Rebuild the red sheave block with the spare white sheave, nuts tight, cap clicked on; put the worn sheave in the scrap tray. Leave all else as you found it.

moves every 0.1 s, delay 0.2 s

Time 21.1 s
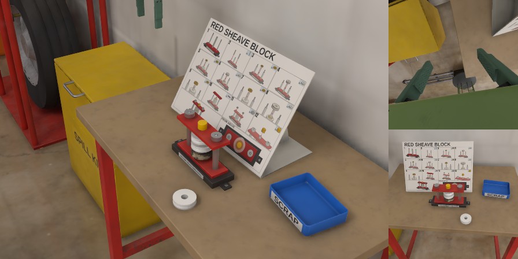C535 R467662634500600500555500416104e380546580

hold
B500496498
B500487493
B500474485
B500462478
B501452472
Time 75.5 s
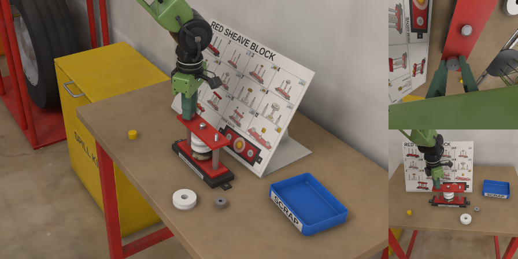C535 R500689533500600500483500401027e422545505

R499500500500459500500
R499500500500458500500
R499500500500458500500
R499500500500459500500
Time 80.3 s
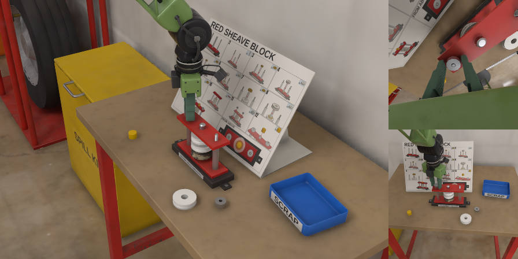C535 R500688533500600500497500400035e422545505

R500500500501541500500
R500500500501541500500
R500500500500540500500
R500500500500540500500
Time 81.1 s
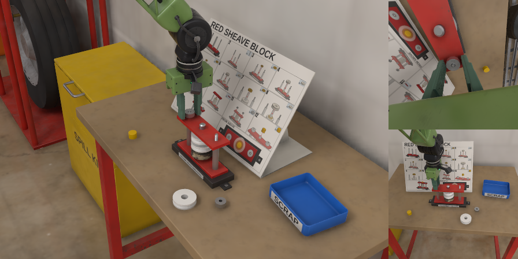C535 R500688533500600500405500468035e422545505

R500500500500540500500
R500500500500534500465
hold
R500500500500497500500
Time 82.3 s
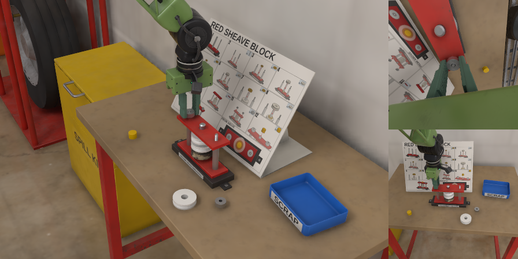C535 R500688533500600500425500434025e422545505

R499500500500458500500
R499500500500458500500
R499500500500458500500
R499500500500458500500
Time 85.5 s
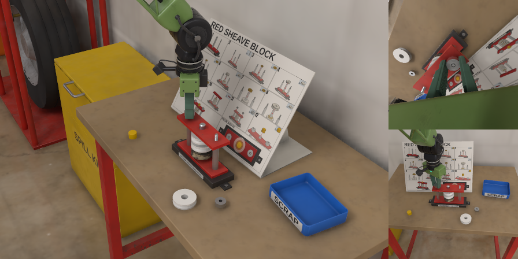C535 R500688533500600500521500598035e422545505

R500500500500541500500
R500500500500541500500
R500500500500541500500
R500500500500540500500
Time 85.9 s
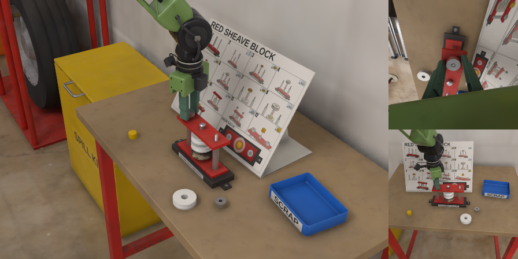C535 R500688533500600500568500573035e422545505

R500500500500540500500
R500500500500541500500
R500500500500541500500
R500500500500541500500
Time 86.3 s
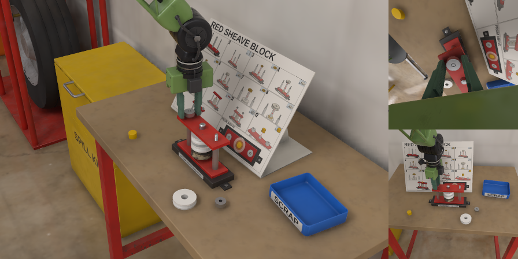C535 R500688533500600500598500521035e422545505

R500500500500541500500
R500500500500541500500
R500500500500540500500
R500500500500540500500
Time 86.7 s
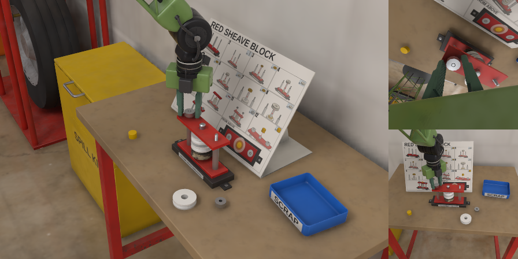C535 R500688533500600500592500462035e422545505

R500500500500541500500
R500500500500541500500
R500500500500541500500
R500500500500541500500
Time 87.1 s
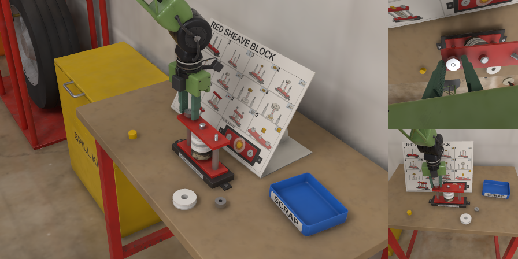C535 R500688533500600500548500412035e422544505

R500500500500540500500
R500500500500540500500
R500500500500541500500
R500500500500541500500
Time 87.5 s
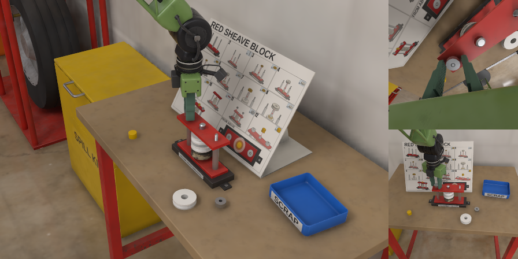C535 R500688533500600500497500400035e422545505

R500500500500541500500
R500500500500541500500
R500500500500540500500
R500500500500540500500
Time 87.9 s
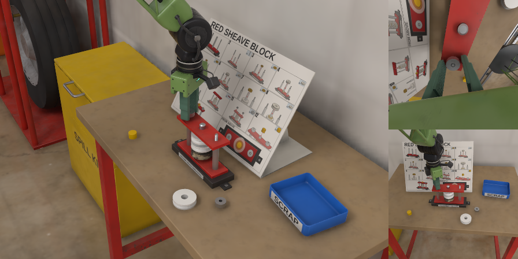C535 R500688533500600500434500425035e422545505

R500500500500541500500
R500500500500541500500
R500500500500541500500
R500500500500541500500
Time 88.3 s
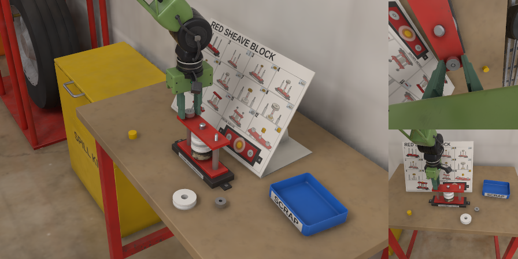C535 R500688533500600500403500476035e422545505

R500500500500540500500
R500500500500534500465
hold
R500500500500497500500
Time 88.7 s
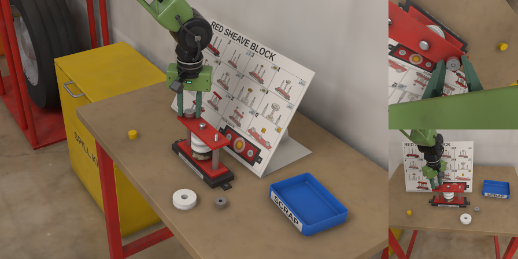C535 R500688533500600500403500525034e422545505

R500500500500477500500
R500500500500463500500
R500500500500458500500
R500500500500458500500
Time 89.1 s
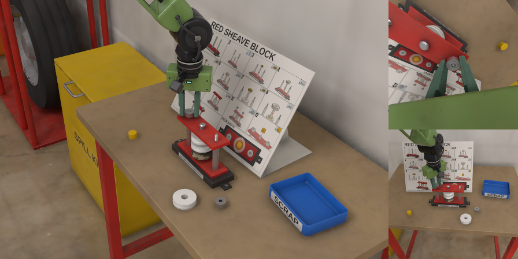C535 R500688533500600500400500499027e422545505

R500500500500458500500
R500500500500458500500
R499500500500458500500
R499500500500458500500
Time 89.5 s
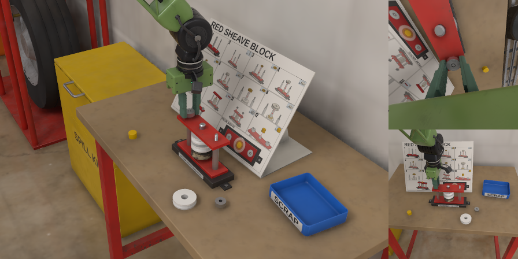C535 R500688533500600500425500434027e422545505

R499500500500458500500
R499500500500458500500
R499500500500458500500
R499500500500458500500
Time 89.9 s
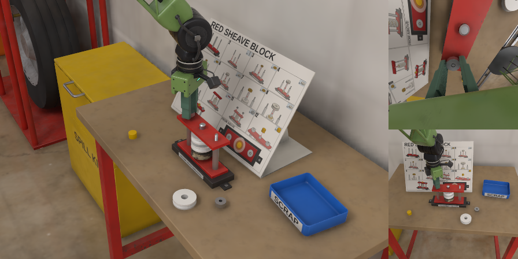C535 R500688533500600500477500403027e422545505

R499500500500458500500
R499500500500458500500
R499500500500458500500
R499500500500458500500
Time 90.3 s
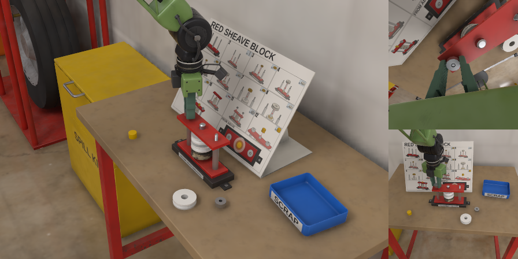C535 R500688533500600500539500408027e422544505

R499500500500458500500
R499500500500458500500
R499500500500458500500
R499500500500458500500
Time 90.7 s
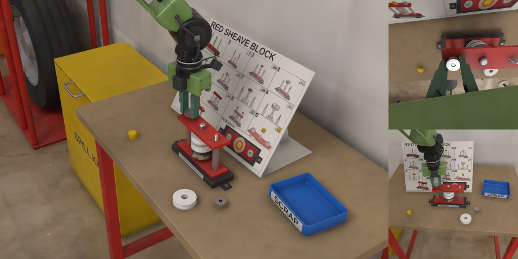C535 R500688533500600500581500441027e422544505

R499500500500458500500
R499500500500458500500
R499500500500458500500
R500500500500458500500
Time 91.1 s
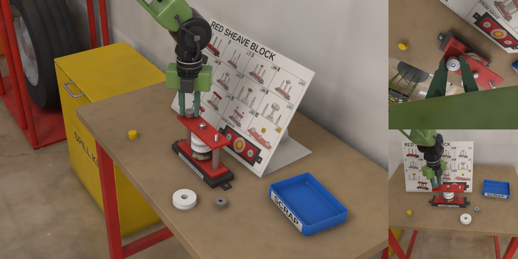C535 R500688533500600500600500500027e422544505

R500500500500458500500
R500500500500458500500
R500500500500458500500
R500500500500458500500
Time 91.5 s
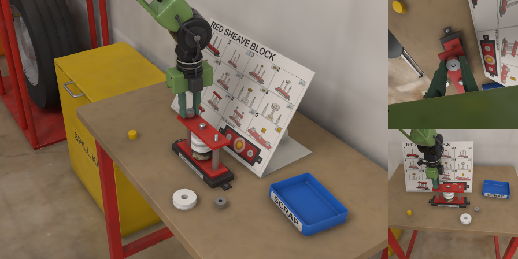C535 R500688533500600500581500558027e422544505

R500500500500458500500
R500500500500458500500
R500500500500458500500
R500500500500459500500
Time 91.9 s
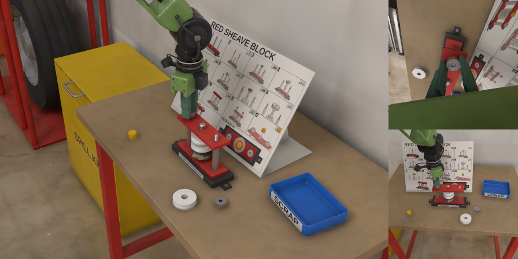C535 R500688533500600500524500597027e422544505

R500500500500470500500
hold
hold
R500500500500500500500
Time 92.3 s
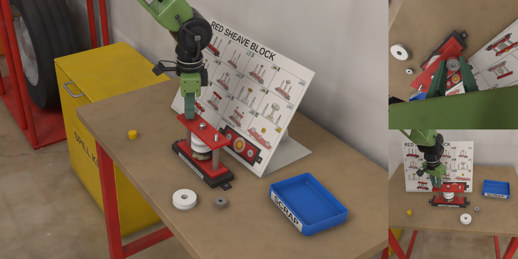C535 R500688533500600500490500599027e422544505

hold
R500500500500500500510
R500500500500512500508
R500500500500529500500
R500500500500538500500
R500500500500540500500
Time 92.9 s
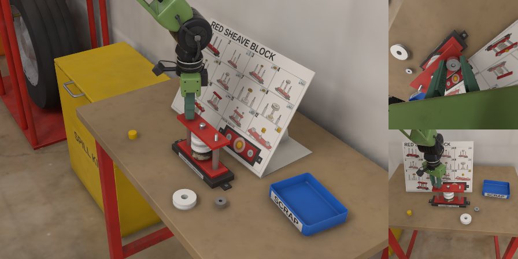C535 R500688533500600500510500600035e422544505

R500500500500541500500
R500500500500541500500
R500500500500541500500
R500500500500541500500
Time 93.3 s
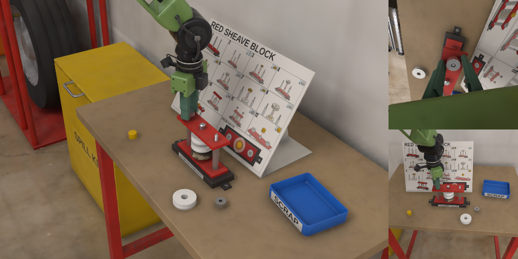C535 R500688533500600500565500576035e422544505

R500500500500540500500
R500500500500540500500
R500500500500541500500
R500500500500541500500
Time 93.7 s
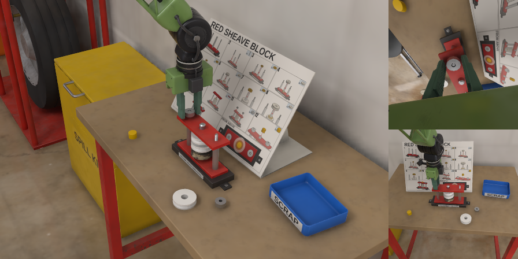C535 R500688533500600500594500533035e421544505

R500500500500541500500
R500500500500541500500
R500500500500541501500
R500500500500540501500
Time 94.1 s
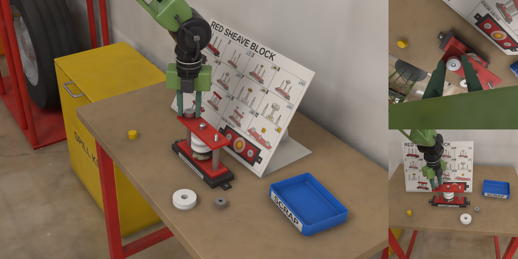C535 R500688533500600500594500466035e421544505

R500500500500540500500
R500500500500541500500
R500500500500541500500
R500500500500541500500
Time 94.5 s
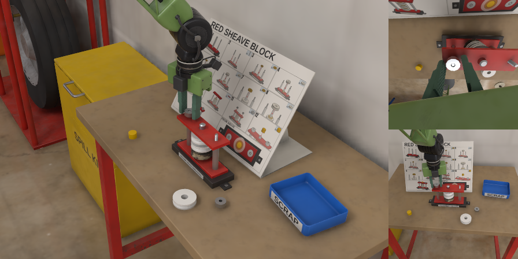C535 R500688533500600500558500418035e422544505

R500500500500541500500
R500500500500540500500
R500500500500540500500
R500499500500541500500
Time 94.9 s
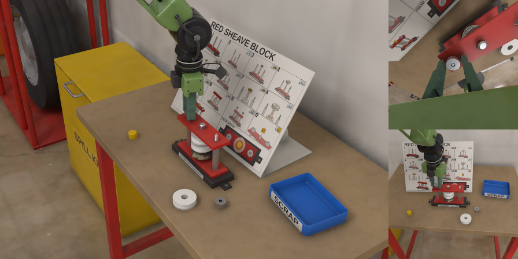C535 R500688533500600500508500400035e422544505

R500500500500541500500
R500501500500541500500
R500500500500541500500
R500500500500540500500
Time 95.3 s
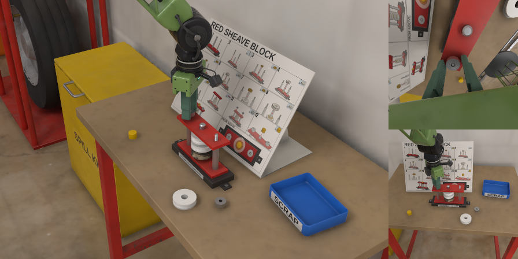C535 R500688533500600500444500417035e422544505

R500500500500540500500
R500500500500541500500
R500500500500541500500
R500500500500541500500
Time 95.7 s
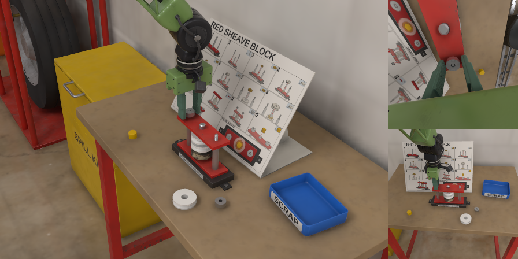C535 R500688533500600500410500457035e422544505

R500500500500541500500
R500500500500538500465
R500500500500523500500
R500500500500503500500
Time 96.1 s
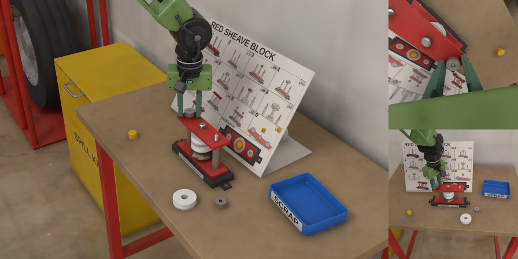C535 R500688533500600500401500516035e422544505

R500500500500482500500
R500500500500466500500
R500500500500459500500
R500499500500458500500
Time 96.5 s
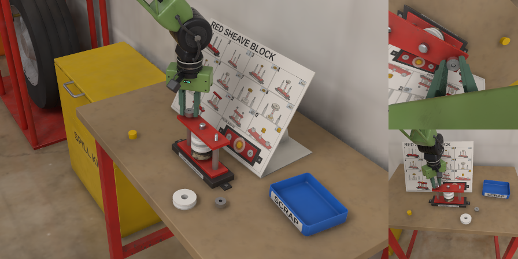C535 R500688533500600500401500511025e422545505

R500499500500458500500
R500499500500458500500
R499499500500458500500
R499500500500458500500
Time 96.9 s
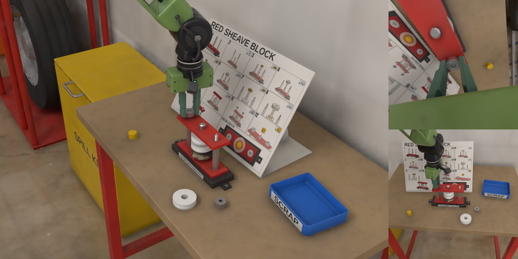C535 R500688533500600500413500451025e422545505

R499499500500458500500
R499499500500458500500
R499499500500458500500
R499499500500458500500
